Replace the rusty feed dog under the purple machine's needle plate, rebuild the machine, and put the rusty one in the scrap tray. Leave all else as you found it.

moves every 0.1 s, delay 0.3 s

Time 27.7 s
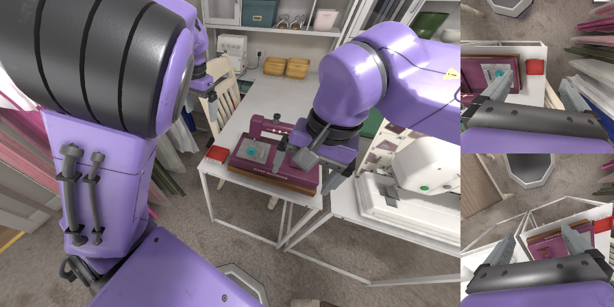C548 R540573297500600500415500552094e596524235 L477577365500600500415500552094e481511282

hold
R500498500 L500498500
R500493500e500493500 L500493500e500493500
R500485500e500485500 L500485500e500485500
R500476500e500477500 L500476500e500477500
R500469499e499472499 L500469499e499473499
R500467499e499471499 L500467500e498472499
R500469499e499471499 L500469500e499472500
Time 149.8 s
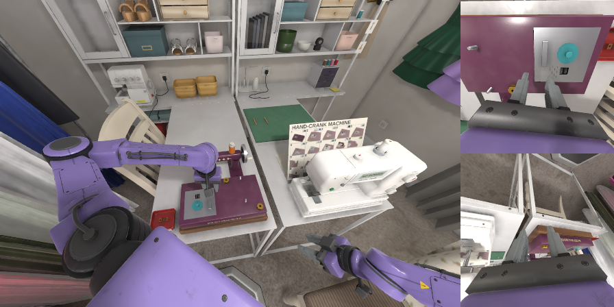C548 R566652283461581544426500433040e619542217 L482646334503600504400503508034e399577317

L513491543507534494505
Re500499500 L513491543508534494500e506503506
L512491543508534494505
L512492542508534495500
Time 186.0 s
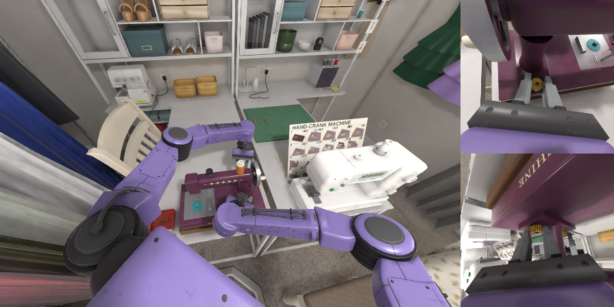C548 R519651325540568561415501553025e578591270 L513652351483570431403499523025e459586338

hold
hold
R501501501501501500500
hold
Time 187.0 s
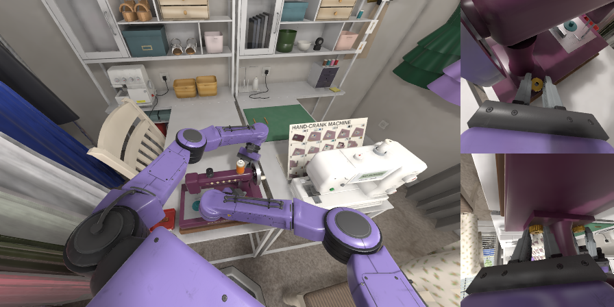C548 R520651325556568547435500576038e565590273 L513651351464571440414500552034e469586336

R496496502500428501500e579504448 L504498501500427499500e403494485
R497499501501432501500e562493454 L504499502500431499500e411493477
R497505499501437501492 L503501503500436499492e425493474
R498505499501451502500 L502502503500450499500
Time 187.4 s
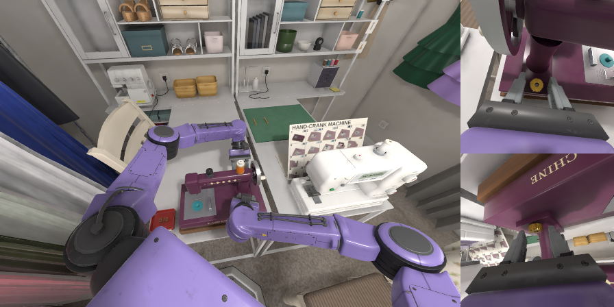C548 R518651325508569572401500511045e592593263 L514651351514571431402499479045e445584338

R500502501501469502463e510470497 L501502502500468498463
R501499503500494502500 L500500501500493498500
R501497502500518500500 L499499499499518499500
R502496503500539500500e487529506 L498499498500539500500
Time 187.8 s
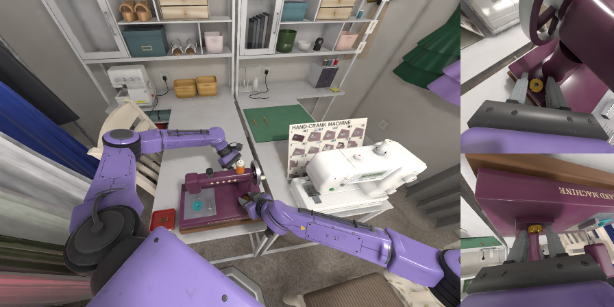C548 R517652325459569559418501442037e608588252 L515652351556572459441500419037e419582332

R503497501501553500500e472530518 L497499498500553500500
R503497500501562501500 L497499498500561500500
R503498499501566502500e437508543 L496500499501565499500e585509517
R503499498502567502500 L496500500501566498500e587508509
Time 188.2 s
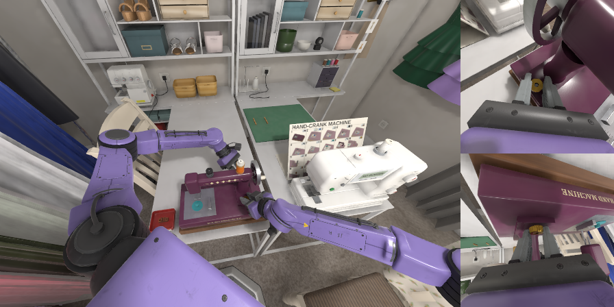C548 R517651325462569562415501448025e608588252 L515651351554571454436499423025e421582332

R503500497502566502500 L496501501501566498500e583508500
R503500498502562502500 L496501501501562498500e571505494
R504501499502556502500 L496502501501556498500
R503500500502542502500 L497502501501542498500
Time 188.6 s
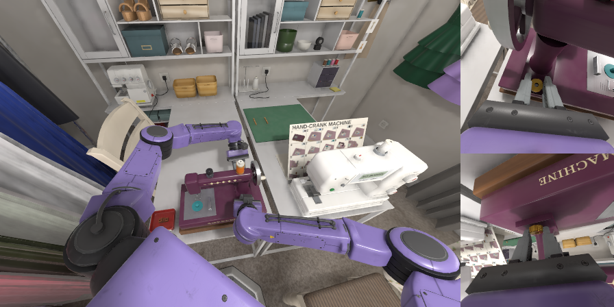C548 R518652325513569571401502516025e589592264 L514651350510570429401498484025e447585338

R502500500502525502512 L499501501500525499512
R500499501501496501500 L500500500500496499500
R497497500501466501515e543504491 L503498500500466499518e467500507
R495496499500443501500 L504496500501443499500
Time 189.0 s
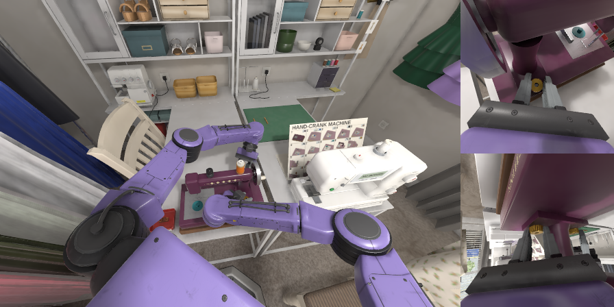C548 R520652325554568550431501573025e567590273 L513652351467570437411499546025e469586337

R494496498500432501500 L505497501500431500500e419498505
R495496500500428501500 L505497501500428500500e409496499
R496496501500427500500 L505498501500426499500e404495490
R497498502501430501500 L504498502500430499500e407494480
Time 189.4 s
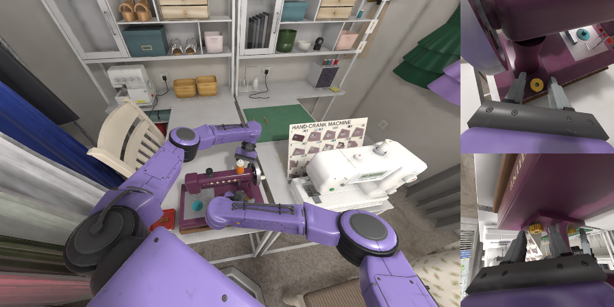C548 R519651325541568560417500556045e574591271 L513651350481571432404500527045e462585338

R497502500501435501500 L503500502500434499500
R497504499501444502492 L502502503500444499492
R499503500501462502500 L501502502500461499500
R501501501501483502460 L500501501500482498463
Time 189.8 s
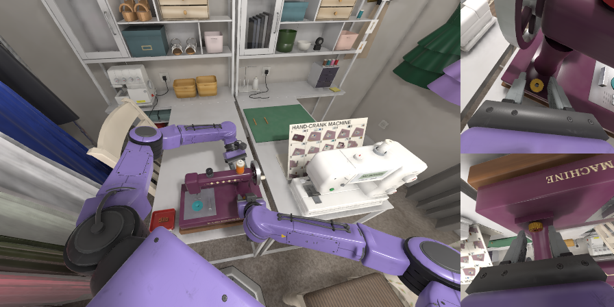C548 R518650326485570570402501479045e601593256 L515651351535572440414499449045e432584336

R502498502500509501500 L500499500500509499500
R502497502499530500500 L499498498500531500500
R503497501500548500500 L498499498500548500500e553508522
R503498500501558501500 L497499498500558500500
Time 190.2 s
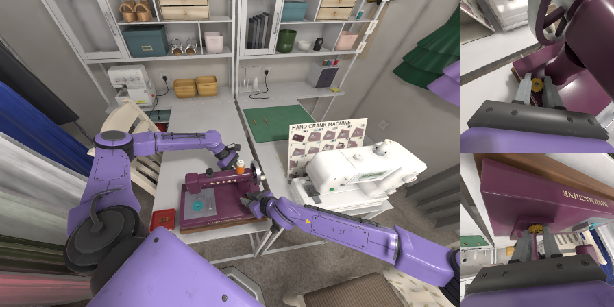C548 R517652325452568555425500434025e609586251 L516652352561571465450500413025e416582330

R503498499501565501500 L496499499500564499500
R503499498501567502500e429501545 L496499499501567498500e587508513
R503500497501567502500 L496500500501566498500e585507504
R503501497502564502500 L496500501501563498500e576505496
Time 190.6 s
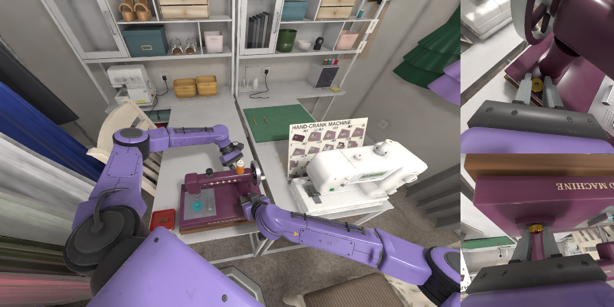C548 R518652325480569570404501472025e603593254 L515652350540571441418498442025e430584335

R504501498502558502500 L496501501501558498500e562502492
R504501499502548502500 L497501501501549498500e546501492
R503501500501531502500 L498501500501532499500
R501500500501509501512 L499501500501509499512
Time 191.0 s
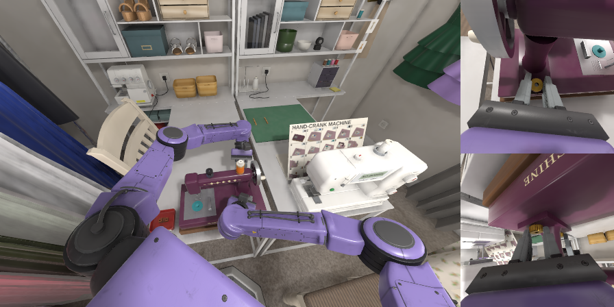C548 R519651325534568565411502545025e579592269 L513652350490570429401499513025e458586338

R499499500501478501500 L502499499500478500500
R496497499501452501511 L504497500500452500518e452500508
R495496499500435501500 L505496500500435500500e428498508
R494496499500429500500 L505497501500428500500e410497502
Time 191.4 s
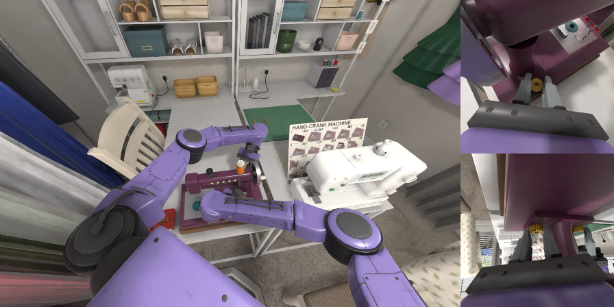C548 R520652325557568546437500577034e565591273 L513652351463571440415500553027e470586336

R495495501500427500500 L504497501500426499500e403494494
R496496502500428500500 L504498502500427499500e403493483
R497500501500433501500 L504499502500432499500e413493476
R497505499501439502492e537473474 L503502502500439499492e427494472
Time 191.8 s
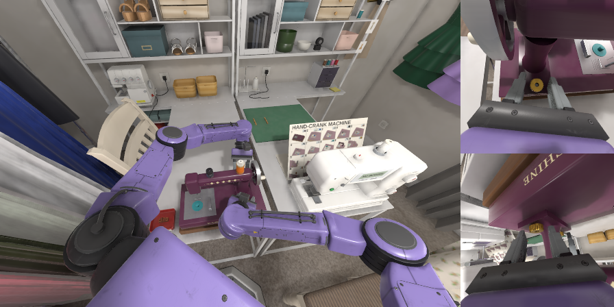C548 R519651325520569570404500527045e587593266 L514651350503571430400499495045e451585339

R498504499501455503500 L502502502500454499500
R500502501501473502460 L500501502500472499463
R501499503500499501500 L500499501500499499500
R502497503500522500500 L499498498500522499500
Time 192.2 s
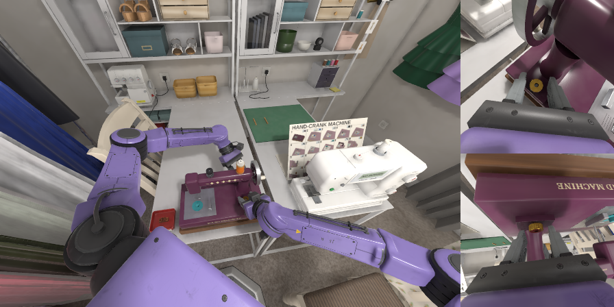C548 R517651325466570563412501452040e607591252 L515652351551572452432499427037e422583333

R503496503500543500500e484531508 L498498498500543500500
R503497501501556500500e468530521 L497498498500554500500
R503498500501563501500 L496499498500562499500
R503498499502566501500 L496499499501566499500e585508515
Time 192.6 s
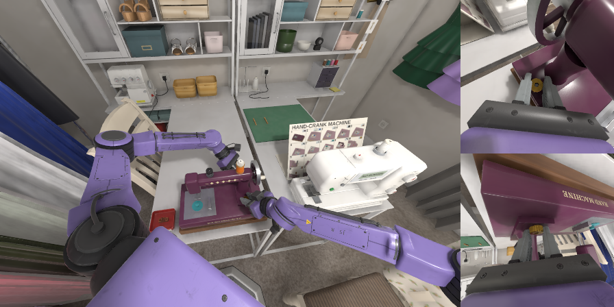C548 R517652325456569558420500439025e609586251 L515652351558571460443500417025e418582331

R503499498502567501500 L496500500501567499500e588507507
R504500498502566501500 L496500501502565499500e583505500
R504500499501561501500 L496501501502560498500e568503495
R504501500501554501500 L496501501501554498500e553501492
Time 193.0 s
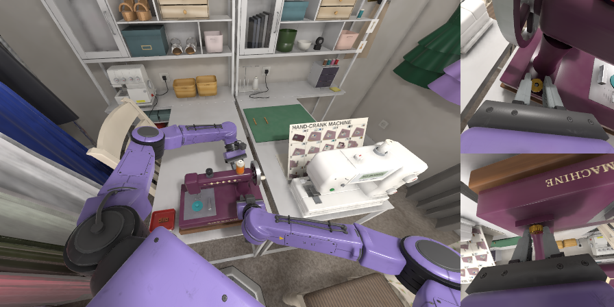C548 R518652325501569572400501501025e595593260 L514652350521570432405499469025e441585337

R504500500501538501500 L498501501501538499500e532501493
R503500501501520501512 L499501500500520500512
R501499501501490501500 L501500500500490500500
R497497499501461501507 L503498500500461500518
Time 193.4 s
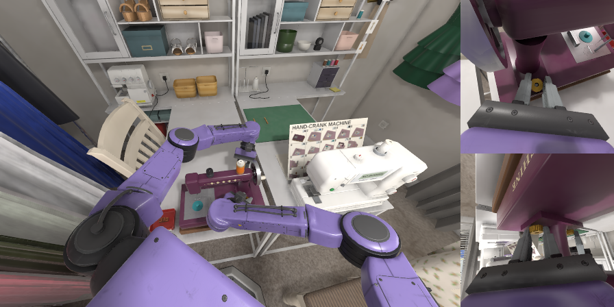C548 R519652325549568555425501566025e570591272 L513652351473571434407500538025e466586337

R495496498500440501500e575507478 L504496500501440500500e435498510
R494496499500430500500e588511465 L505496500501430500500e415497505
R494496501500428500500e589512453 L505497500500427499500e404497497
R495495502500427500492e581505448 L505497502500426499492e402494486
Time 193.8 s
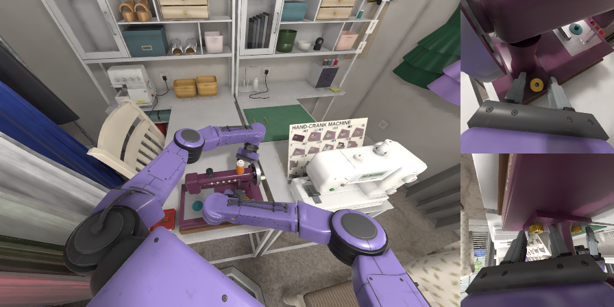C548 R520652325550568554426500568045e570591272 L513652351471571435409500541045e466586337

R496499501500432501500 L504499502500431499500e410493479
R497503499501438501500 L503501502500437499500e424494475
R497505499501446502500e524461487 L502502502500446499500
R499504500501463502500e511458499 L501502502500462498500
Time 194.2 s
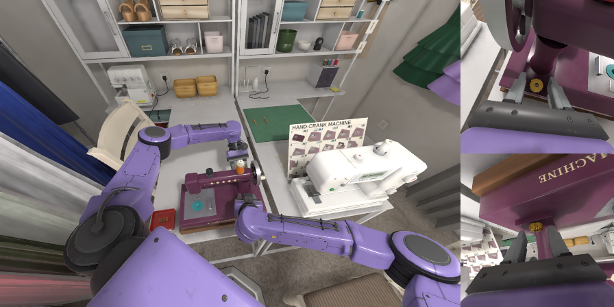C548 R518651326497569572400501495040e597594259 L515651350525571435407499463037e438585337

R501500502
hold
hold
hold
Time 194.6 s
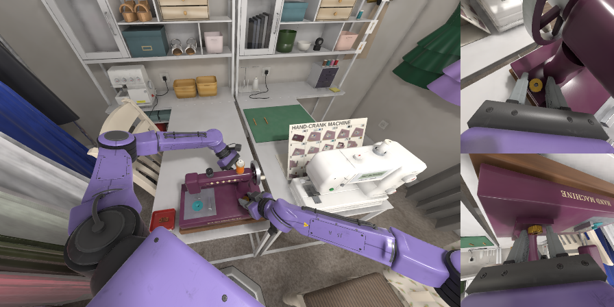C548 R517652325454569556423501436037e609586252 L515652351559572463447500415037e416583330

hold
R499499501500514500463 L500499500499515500463
R500498501500530500500 L499498500499531501500
R500498500500548500500 L499498499499547501500
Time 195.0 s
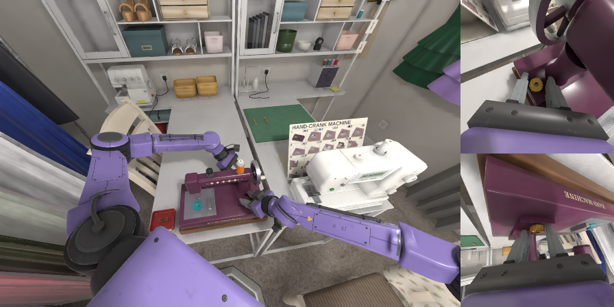C548 R517652325450568554427500432037e609582252 L515652351562571467453500412037e414582329

R502498500501558500500e465529524 L498498498500556500500
R502499499501564501500 L497498499500563499500
R502499497501567501500 L497499499501566499500e589508515
R502500497501567502500 L496499500501567499500
